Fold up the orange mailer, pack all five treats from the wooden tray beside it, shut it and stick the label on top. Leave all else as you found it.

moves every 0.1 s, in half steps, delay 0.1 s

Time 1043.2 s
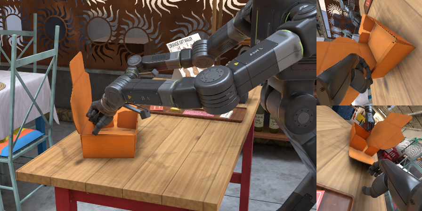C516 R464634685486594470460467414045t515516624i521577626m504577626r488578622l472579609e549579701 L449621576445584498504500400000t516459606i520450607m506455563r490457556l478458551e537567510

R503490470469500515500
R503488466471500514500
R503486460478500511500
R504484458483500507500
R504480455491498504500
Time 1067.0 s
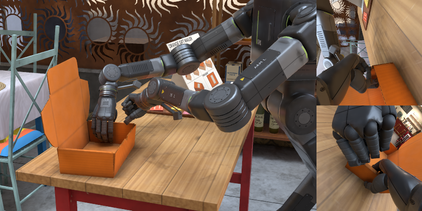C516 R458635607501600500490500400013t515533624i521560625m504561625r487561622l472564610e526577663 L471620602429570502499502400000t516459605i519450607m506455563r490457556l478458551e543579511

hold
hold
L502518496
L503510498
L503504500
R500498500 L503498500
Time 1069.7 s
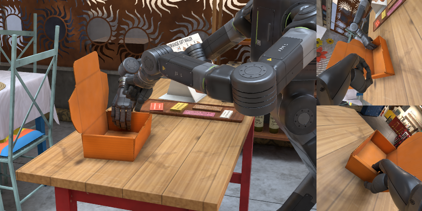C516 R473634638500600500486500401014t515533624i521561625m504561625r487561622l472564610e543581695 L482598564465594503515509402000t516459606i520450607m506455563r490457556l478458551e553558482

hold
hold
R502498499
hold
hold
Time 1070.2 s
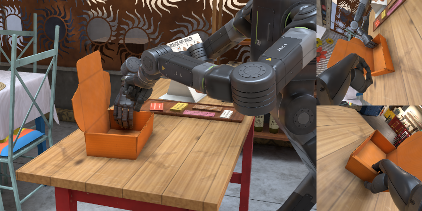C516 R474634639500600500485500401013t515533624i521560625m504561625r487561622l472564610e544581696 L482598564465594503515509402000t516459606i520450607m506455563r490457556l478458551e553558482

hold
R503496500i500501500
L501500502
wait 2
Ri500499500 L502498499
hold
Rt500494500i500506500m500506500r500506500l500506500
R502496496t500490500i500510500m500510500r500509500l501509500
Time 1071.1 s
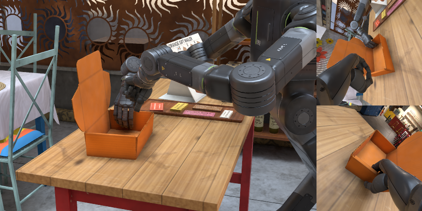C516 R474634640500600500485500401016t515532624i521562625m504562625r487563622l472565610e544581696 L482598565465594503515509402000t516459606i520450607m506455563r490457556l478458551e552559482

R502494496r500509500l500509500
R502494496
R502476499t500498500
R502442499
R502416499
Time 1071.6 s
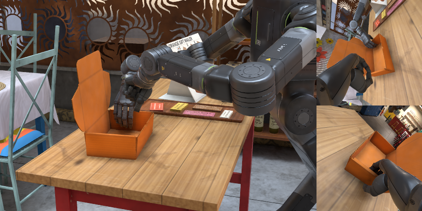C516 R474629639500600500485500401033t515523624i521571625m504571625r487572622l472574610e544579697 L482598565465594503515509402000t516459606i520450607m506455563r490457556l478458551e552559482

R503408500500502500500
R511418505499508498500
R521432512497516500500
R534448520494524502500
R545460524492532503500
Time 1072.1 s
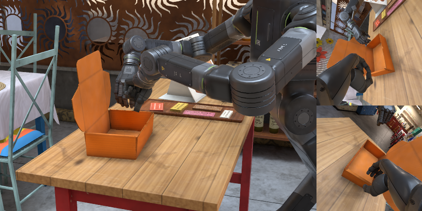C516 R477611641499600498476498403034t515523624i521571625m504571625r487572622l472574610e546574704 L482598564465594503515509402000t516459606i520450607m506455563r490457556l478458551e552558482

R552470527491536501500
R553474528491538501500e571470564
R542478521492530503500
R524486510
hold
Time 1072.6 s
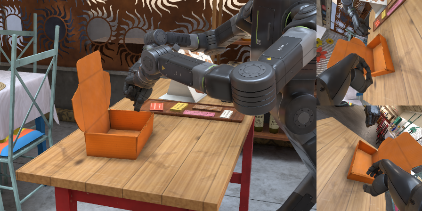C516 R488605646496600493452491413034t515523624i521571625m504571625r487572622l472574610e561568717 L482598565465594503515509402000t516459606i520450607m506455563r490457556l478458551e552558482

hold
hold
hold
Rt500499500i500502500m500501500
Rt500492501i501511502m500506501r500495498l501499499
Rt500479502i502523502m501517503r501478485l503486495
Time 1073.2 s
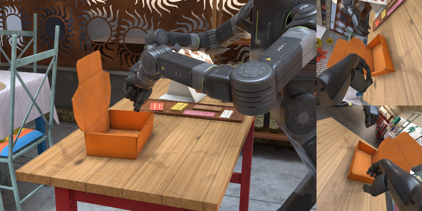C516 R487605646496600493452491413035t515522624i521572625m504572625r487571622l472574610e561568717 L482598565465594503515509402000t516459606i520450607m506455563r490457556l478458551e552558482

Rt501474500i502526500m502527501r502468464l506470481
Rt501474497i502522497m502528499r503475455l506469464
Ri501512497r502491465l504481459
Rr500502484l501495471
Ri500502499r500500495
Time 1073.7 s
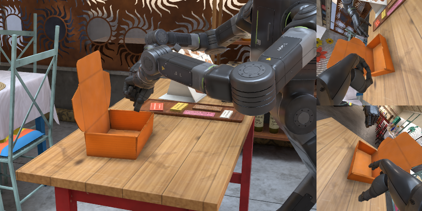C516 R487605646496600493452491413096t516489623i524604625m506605626r490539572l479538568e561568717 L482598565465594503515509402000t516459606i520450607m506455563r490457556l478458551e552558482

Rr500500498l500501497
Rr500500498l500500499e501512494
Rr500500498l500500499e505534484
Rr500500498e508552470
Rr500500498e509562461
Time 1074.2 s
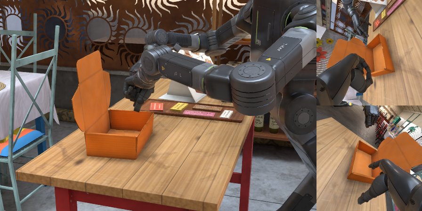C516 R487605646496600492452491413096t515488623i523602626m506606626r490540568l479539560e561574714 L482598565465594503515509402000t516459606i520450607m506455563r490457556l478458551e552558482

Re507562455
R502498499e505562449
Re503562443
Re501550450
hold
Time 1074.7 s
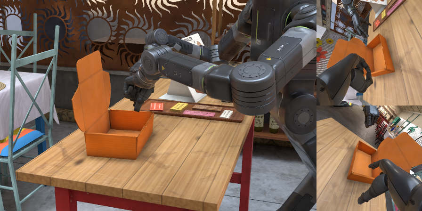C516 R487605646496600492452491413096t515488623i523602626m506606626r490540567l479539560e563589702 L482598565465594503515509402000t516459606i520450607m506455563r490457556l478458551e552558482

hold
hold
R528502512500486500500t500503501i501500500m500497500
R555508522500470500500t500508502i500494500m500492500
R572512527503460500500t500511501i500491500m500489500
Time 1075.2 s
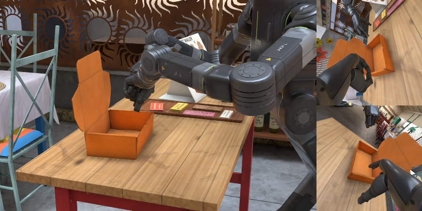C516 R490606647496600492457492410096t516489623i524601626m506604625r490540567l479539560e566589704 L482598565465594503515509402000t516459606i520450607m506455563r490457556l478458551e552558482

R573512526503458500500t499512500i500492499m500489500
R573512526503458500500t499510500i500492499m500488500
R570512525502458499500t499511500i500490500m500488500e536490523
R570512525502458499500t500513500i500488500m500488500
R570512525502458499500t500504500i500499500m500499500
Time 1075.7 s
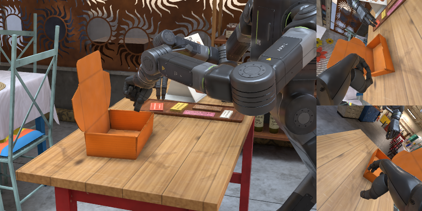C516 R508609654498600493492493401063t515507625i523585626m506585626r490540567l479539560e575585711 L482598565465594503515509402000t516459606i520450607m506455563r490457556l478458551e552558482

R572512527502458499500t501514499i500494500m500494499r500500498l500501498
R569512527502458499500t500501500i500497500m500497500r500500499l500501500
R570512525503458500500t500501500i500498500m500498500
R570512525503458500500t500497500i500499500m501499500l500500501
R570512525502458499500
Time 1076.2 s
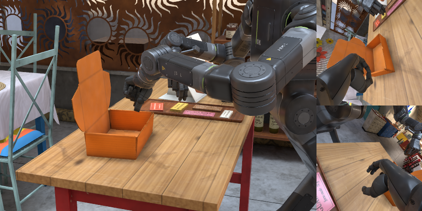C516 R525613660500600494527495404050t515515625i523579626m506580625r490540566l478540559e584580717 L482598565465594503515509402000t516459606i520450607m506455563r490457556l478458551e552558482

R569512527502460499500i500499500m500499500
R570512525503460500500e530458530
R570512525503458500500e527448534
R570510525502458499500
R569510524502458499500
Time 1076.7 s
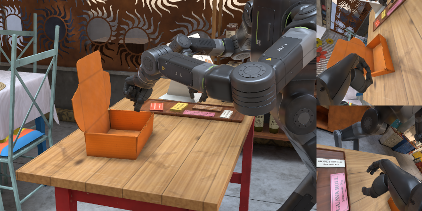C516 R543616667501600496559496420049t515515624i523578626m506579625r490540566l478539559e592571723 L482598565465594503515509402000t516459606i520450607m506455563r490457556l478458551e552558482

R570512525502460499500e525450524
R570512525503460500500e522442526
R570512525503458500500
R569512524503458500500
R569510527502458499500
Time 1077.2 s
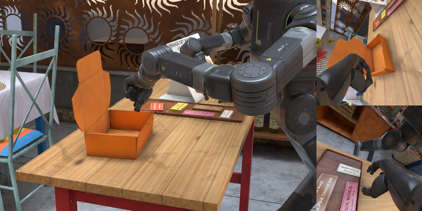C516 R560619674501600498584498445049t515515624i523578626m506579625r490540566l478539559e599560728 L482598565465594503515509402000t516459606i520450607m506455563r490457556l478458551e552559482

R565510525502462499500
R543506515502474499500
hold
hold
hold
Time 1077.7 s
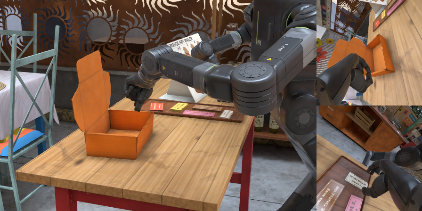C516 R571621678502600499594498465049t515515624i523578626m506579625r490540566l478539559e604558728 L483598565465594503515509402000t516459606i520450607m506455563r490457556l478458551e552559482

hold
hold
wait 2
R499500498
hold
hold
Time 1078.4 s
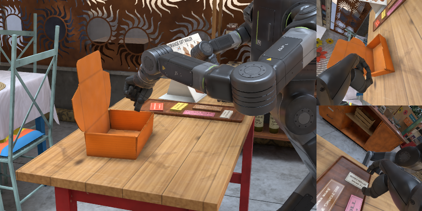C516 R571621678502600499594498465049t515515624i523578626m506579625r490540566l478539559e603558728 L483598565465594503515509402000t516459606i520450607m506455563r490457556l478458551e552559482

hold
R505498506
R509498513
R510498510
hold
hold
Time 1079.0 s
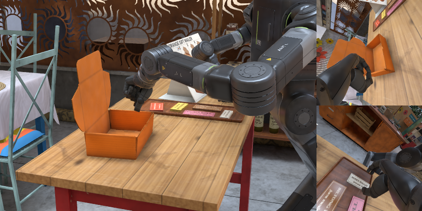C516 R572621680502600499594498465049t515515624i523578626m506579625r490540566l478539559e606558728 L483598565465594503515509402000t516459606i520450607m506455563r490457556l478458551e552559482

R499498498
hold
R500514500
R502542499
R502560499
R500556497
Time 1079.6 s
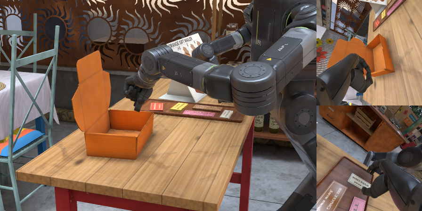C516 R572627680502600499594498465049t515515624i523578626m506579625r490540566l478539559e605559727 L483598565465594503515509402000t516459606i520450607m506455563r490457556l478458551e552559482

R499544498
R499536498
R500524497
hold
hold
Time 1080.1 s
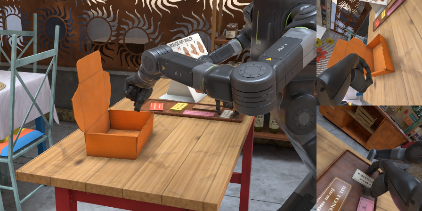C516 R572636680502600499594498465049t515514624i523578626m506579625r490540566l478539559e604563726 L483598565465594503515509402000t516459606i520450607m506455563r490457556l478458551e552559482

R500500500
hold
Rt500503500i500497500m500497500
Rt500505500i500495500m500495500
R500498500i500495500m500495500
Rt500505500i500494500m500495500
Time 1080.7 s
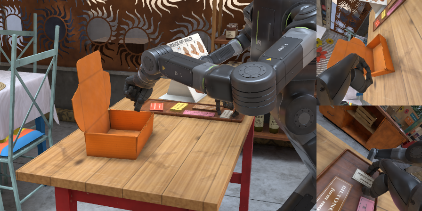C516 R572636680502600500594498465043t515517624i523574626m506575625r490540566l478539559e604563726 L482598565465594503515509402000t516459606i520450607m506455563r490457556l478458551e552559482

R502498499t500504500i500494500m500495500
Rt500504500i500494500m500495500
Rt500505500i500494500m500495500
Rt499500500i500499500m500495500
Rm500498500
Rt500509499i500495499m500497499l501500499
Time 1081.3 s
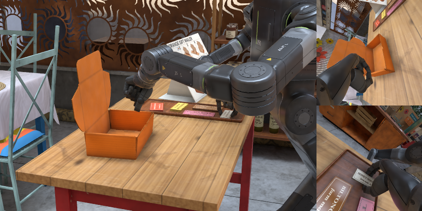C516 R572636680502600499594498465034t515518625i524568626m506568626r490540566l478539559e604562726 L483598565465594503515509402000t516459606i520450607m506455563r490457556l478458551e552559482

Rt502518497i499491498m500495498r500501498l501500498
Rt502523495i499488497m500492497r500500497l501500497
Rr500500497
Rt502522494i498487496m500490496r500500497l501500498
R499494498r500500497l500500498
R499486498r500500497l500500498
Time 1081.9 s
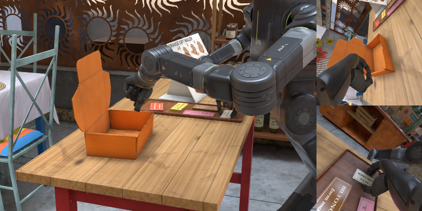C516 R572636680502600499594498465031t515521624i524567626m507567625r490540562l479540556e604562726 L482598565465594503515509402000t516459606i520450607m506455563r490457556l478458551e552559482

R500472497
R502458499r500501497l500501498
R500444500
R499434498
R499442498r500501498l500501498
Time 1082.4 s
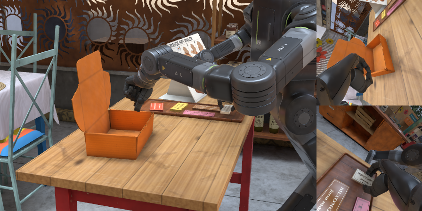C516 R572627680502600499594498465031t515521624i524566626m507567625r490540558l479541553e605557728 L482598565465594503515509402000t516459606i520450607m506455563r490457556l478458551e552559482

R500468497
hold
Rt503522495r499502499
hold
R496494498500502500500
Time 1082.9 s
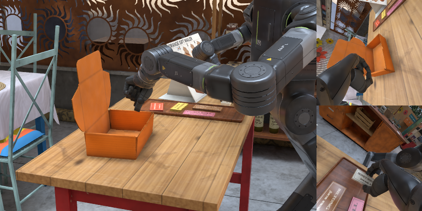C516 R572621680502600499594498465031t515521624i524566626m507567625r490542556l478542551e606556728 L483598565465594503515509402000t516459606i520450607m506455563r490457556l478458551e552559482

R482470489500516500500t502520495i499489497m499492497
R465448479500530500500t502518496
R454446471500540500500i499490498m499493498
R450460469500542500500t502517497
R452478471500542500500
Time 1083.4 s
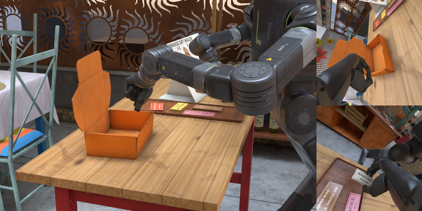C516 R566613676502600499585498447031t515521624i524567626m506567625r490543556l478542551e603558728 L483598565465594503515509402000t516459606i520450607m506455563r490457556l478458551e552559482

R453488470500542500500t502516497
R453492470500542500500m500494498
R453492470500542500500i499491498
R453492470498542501500
R453494470498540501500t501516497i499491497
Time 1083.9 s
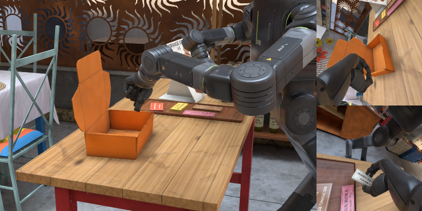C516 R554610669502600499560498420031t516520625i524566626m506567625r490543556l478542551e598559728 L482598565465594503515509402000t516459606i520450607m506455563r490457556l478458551e552559482

R452494468498540501500
R448494466500538500500
R443494460500534500500
R436494453501532502500
R431494446500528503500e443532482
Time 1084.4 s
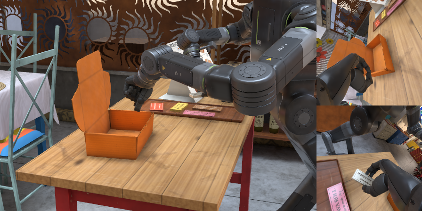C516 R541609660502600498532498405031t515520625i524566626m506567625r490543556l478542551e588559728 L482598565465594503515509402000t516459606i520450607m506455563r490457556l478458551e552559482

R428496439498524501500e438562466
R421498432498520501500e426580450
R417498427500518500500
R414496422501516502500
R414496422500514503500
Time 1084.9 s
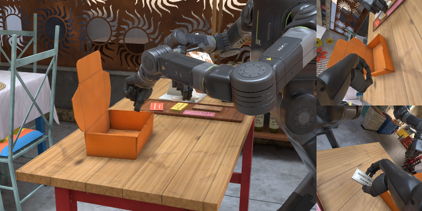C516 R522609645502600498513498401031t515520625i524566626m506567625r490543556l478542551e569576716 L482598565465594503515509402000t516459606i520450607m506455563r490457556l478458551e552558482

R414498422500514503500
R415498424501516502500
R413498425501516502500
R414498426500514503500
R416498425498514501500
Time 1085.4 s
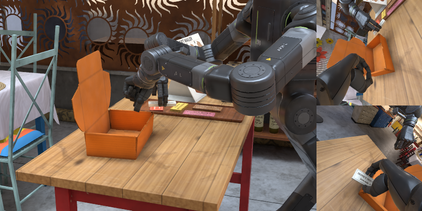C516 R499609626501600499501499400031t515520625i524566626m506567625r490543556l478542551e549584696 L482598565465594503515509402000t516459606i520450607m506455563r490457556l478458551e552558482

R416496425498516501500
R413498425500516503500
R413498425500516503500
R418504428501514502500
R426510435501512502500
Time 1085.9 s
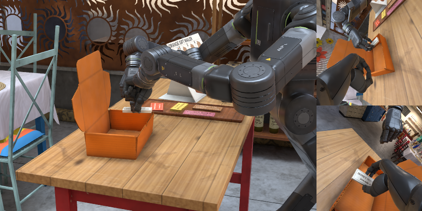C516 R478609607501600498488498401031t515520625i524566626m506567625r490543556l478542551e533583676 L482598564465594503515509402000t516459606i520450607m506455563r490457556l478458551e552558482

R440526448500510503500
R455544461500508503500
R472564478500506503500
R487578492498504501500
R497588500
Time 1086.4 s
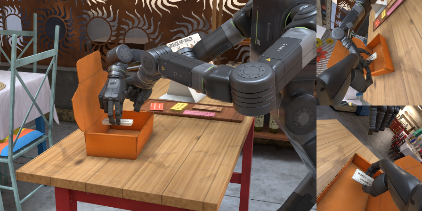C516 R465619596501600499481499402031t515520625i524566626m506567625r490543556l478542551e530582664 L482598564465594503515509402000t516459606i520450607m506455563r490457556l478458551e553558482

R501584502
R502568503
R502546503
R503522500t503516497i498491498
hold
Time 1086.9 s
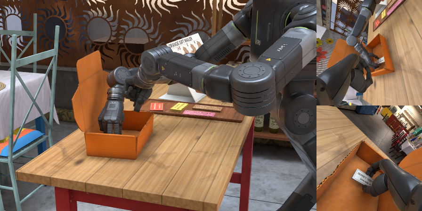C516 R465636596501600499481499402031t515520625i524566626m506567625r490543556l478542551e532586661 L482598564465594503515509402000t516459606i520450607m506455563r490457556l478458551e553558482

R501500502
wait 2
R501498502t501508499i500495499m500497499
Rt499500500i500499500m500499500
Rt500499500i500501500m500501500
Rt500499500i499502500m500502500
Rt500498500i500502500m500503500
Rt500498500i500503500m500503500
Rt500493500i500510500m500509500r500499504l500499501
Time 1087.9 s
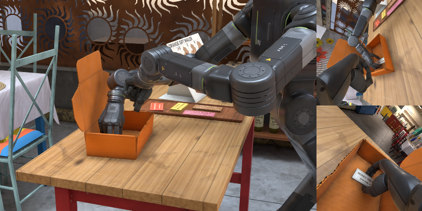C516 R465637596500600499481499402037t516518625i524569626m506570626r490543556l478542551e532586661 L482598564465594503515509402000t516459606i520450607m506455563r490457556l478458551e552558482

Rt499488499i500515499m500514500l501498505
Rt499484499i500517499m500517500r500498507l500499504
Rt499490499i500512499l500499503
R501496502t500497500m500507500r500501503l500500502
Ri500502500r500500502
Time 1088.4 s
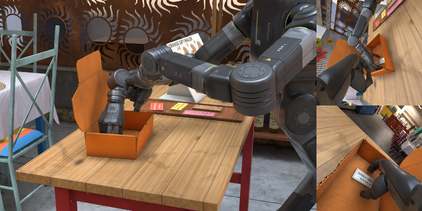C516 R465637596500600499481499402071t515502624i524589625m506588626r490541563l478540556e532586661 L482598564465594503515509402000t516459606i520450607m506455563r490457556l478458551e553558482

Rr500500502l501500502
Rr500499502
R503474500l500500502
R503434500
R502400503r500500501l500500501
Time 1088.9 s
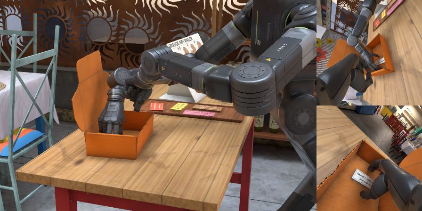C516 R465631596500600499481499402072t515504624i524590625m506590626r490540565l478540559e532585662 L482598564465594503515509402000t516459606i520450607m506455563r490457556l478458551e553558482

R503392508
R507406520500504500500
R513426538500508500500 L503498500
R521448564500514500500
R529470588500518500500
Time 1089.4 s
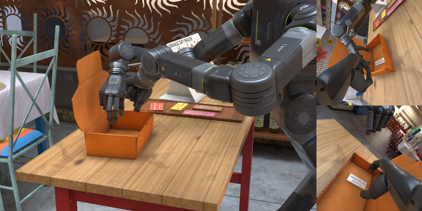C516 R467611603499600499476498403072t515504624i524590625m506590626r490540566l478540559e531582672 L482598564465594503515509402000t516459606i520450607m506455563r490457556l478458551e553558482

R534486604499522498500
R535496613499524498500
R537498616500524500500
R537500616500524500500
R536498615500524500500
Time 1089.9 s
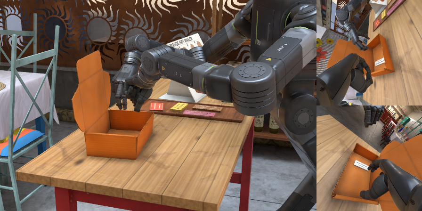C516 R475609630499600498457498410072t515504624i524590625m506590626r490540566l478540559e546584694 L482598564465594503515509402000t516459606i520450607m506455563r490457556l478458551e553558482

R536498615499526498500
R537498612500526500500
R537498612502524499500
R537500609502526499500
R535500603500528500500
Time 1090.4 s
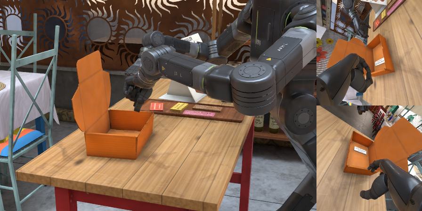C516 R484609659498600498438498422072t515504624i524590625m506590626r490540566l478540559e565578713 L482598565465594503515509402000t516459606i520450607m506455563r490457556l478458551e553558482

R533500592500532500500
R529500588502534499500e568468539
R528502579502536499500
R525504571502538499500
R524504567502540499500
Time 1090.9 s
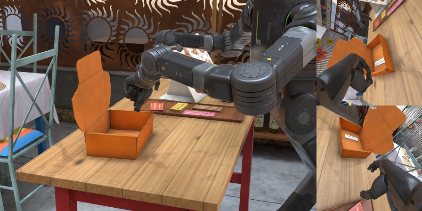C516 R491610680498600499418498443072t515504624i524590625m506590626r490540566l478540559e583570723 L482598565465594503515509402000t516459606i520450607m506455563r490457556l478458551e553558482

R523504562500542500500
R522504561500542500500
R522506561502542499500
R522510561502542499500
R522520558502542499500
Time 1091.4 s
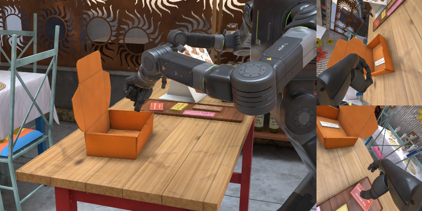C516 R497612696498600499403498476072t515504624i524590625m506590626r490540566l478540559e596571723 L483598565465594503515509402000t516459606i520450607m506455563r490457556l478458551e553558482

R520534555502540499500
R519550553502536499500
R514548539502528499500
R508528521
hold
